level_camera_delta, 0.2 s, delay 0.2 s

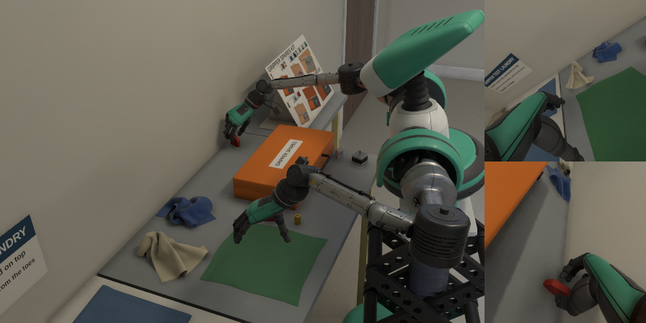R -89 992 1859, -27 92 29, -74 -1 -67, 30, tips 15 24 124, 23 69 126, 6 69 126, -10 40 66, -21 39 60. L -2 856 1070, 0 100 0, 97 0 -23, 96, tips 15 12 123, 21 -106 124, 4 -106 125, -13 -107 122, -28 -104 102. Base. Camera 1838, -3 51 86, 100 6 0

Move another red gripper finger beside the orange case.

R498511502500500500501t500500500i500500500m500500500r500500500l500500500 L500500500 B500500500
